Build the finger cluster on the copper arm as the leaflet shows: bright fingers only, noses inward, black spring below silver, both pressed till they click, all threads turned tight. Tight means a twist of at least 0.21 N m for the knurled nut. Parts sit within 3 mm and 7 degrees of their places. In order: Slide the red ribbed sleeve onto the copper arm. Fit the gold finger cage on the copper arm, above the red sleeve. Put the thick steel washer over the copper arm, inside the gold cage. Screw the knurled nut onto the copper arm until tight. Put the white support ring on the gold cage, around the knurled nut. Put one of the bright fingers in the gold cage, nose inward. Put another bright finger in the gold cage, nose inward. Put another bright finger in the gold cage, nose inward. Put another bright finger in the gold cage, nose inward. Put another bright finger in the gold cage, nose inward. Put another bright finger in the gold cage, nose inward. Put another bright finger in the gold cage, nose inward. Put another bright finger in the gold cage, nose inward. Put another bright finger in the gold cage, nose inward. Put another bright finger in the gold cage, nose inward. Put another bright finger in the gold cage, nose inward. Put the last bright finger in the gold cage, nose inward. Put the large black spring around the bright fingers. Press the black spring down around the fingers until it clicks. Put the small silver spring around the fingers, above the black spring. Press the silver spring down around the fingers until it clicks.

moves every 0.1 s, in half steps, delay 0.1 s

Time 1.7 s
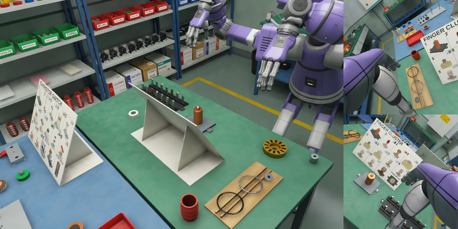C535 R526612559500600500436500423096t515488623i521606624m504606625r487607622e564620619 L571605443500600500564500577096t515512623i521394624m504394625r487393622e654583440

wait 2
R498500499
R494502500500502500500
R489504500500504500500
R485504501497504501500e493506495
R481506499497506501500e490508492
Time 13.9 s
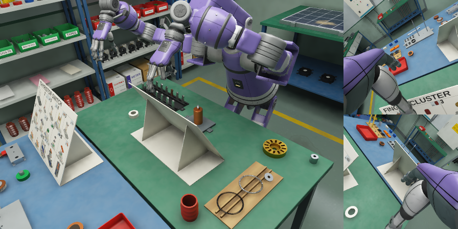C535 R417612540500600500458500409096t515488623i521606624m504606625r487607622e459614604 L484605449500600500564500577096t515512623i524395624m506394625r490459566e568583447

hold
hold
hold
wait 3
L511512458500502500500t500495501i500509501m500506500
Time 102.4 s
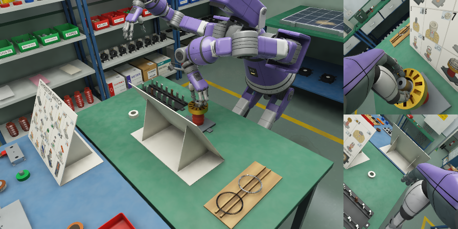C535 R445612599500600500442500418096t515488623i521606624m504606625r487607622e499614655 L518665507501600501446500584031t516476624i524430625m506430625r490460566e562593489

L501500498500504500500t499496500i500504500m500505500
L500500500500506500500t499496500i500504500m500505500
L500500500500516500500t500501500i500504500m500505500
L500500500500554500500t500501500i500505500m499500500
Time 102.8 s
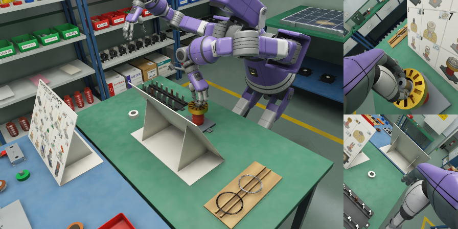C535 R445612599500600500442500418096t515488623i521606624m504606625r487607622e499614655 L518665507501600501450499586022t515473625i524435625m507435626r490460566e562593488

L500500500500592500500t500493498i499502499m499503498r500500499e533474476
L500500500500610500500t501486496i499505498m500505497r500500497
L500500500500614500500t501481495i498508497m500508497e558500439
L500498500500614500500t501483495r500500497
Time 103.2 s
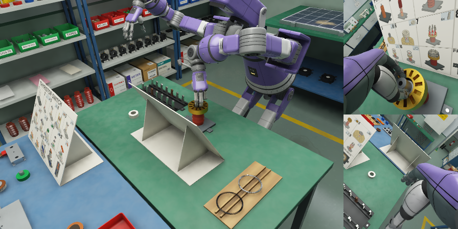C535 R445612599500600500442500418096t515488623i521606624m504606625r487607622e499614655 L518665506502600500505499600020t516472624i524435625m506437625r490460565e568589483

L500498500500614500500t501484496r500500497
L500500500500612500500
L500500500500612500500r500500497e593520440
L501500498500604500500r500499497
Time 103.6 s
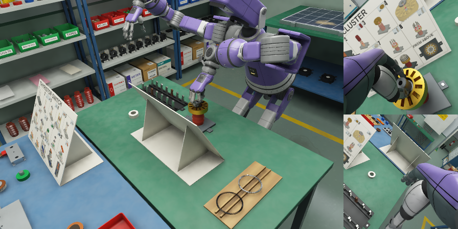C535 R445612599500600500442500418096t515488623i521606624m504606625r487607622e499614655 L518665506502600498580499560019t516471624i523435625m506437625r490460561e585593468

L500500500502598501500e571522464
L498500499502588501500t500485495i499509497r500499497
L498500499500578500500
L498500499500572500500
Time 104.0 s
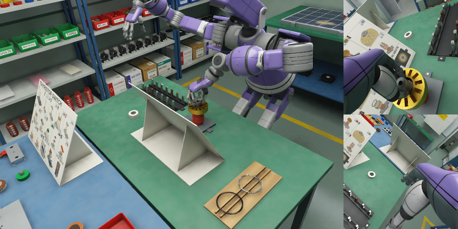C535 R445612599500600500442500418096t515488623i521606624m504606625r487607622e499614655 L518665506500600498599500490019t516470624i523435625m506437625r490459558e600597460

L498500499500574500500r500499499e507542485
L498498499500576500500e492578483
L500498500501576498500e480588490
L501500498501588498500
